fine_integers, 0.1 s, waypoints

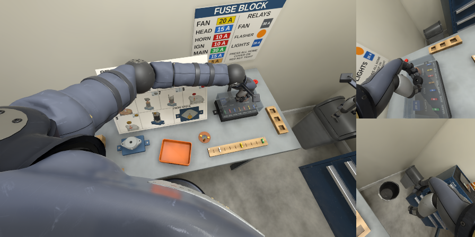R 635 -431 159, -1 0 -100, 84 -54 -1, 38, tips 15 20 124, 24 73 125, 6 73 125, -10 40 66, -21 39 60. L 603 -77 97, 0 -2 -100, -81 58 -1, 21, tips 15 -29 124, 24 -65 125, 6 -64 125, -10 -42 56, -22 -42 51. Base. Head 23 63. Camera 109 24 708, 42 18 -89, 39 -92 0
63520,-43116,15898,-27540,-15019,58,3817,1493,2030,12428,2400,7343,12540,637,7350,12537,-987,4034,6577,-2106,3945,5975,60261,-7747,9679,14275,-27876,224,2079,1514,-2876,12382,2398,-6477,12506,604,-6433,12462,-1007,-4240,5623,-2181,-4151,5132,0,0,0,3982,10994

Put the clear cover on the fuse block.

63532,-43078,15911,-27580,-15105,160,3777,1546,1981,12447,2396,7337,12542,625,7290,12527,-998,4057,6535,-2073,3950,5985,60170,-7739,9499,14286,-27882,234,685,1614,-5176,11582,2198,-5077,12106,579,-5273,11979,-1007,-4340,5523,-2129,-4107,5167,12,0,2,3824,10880
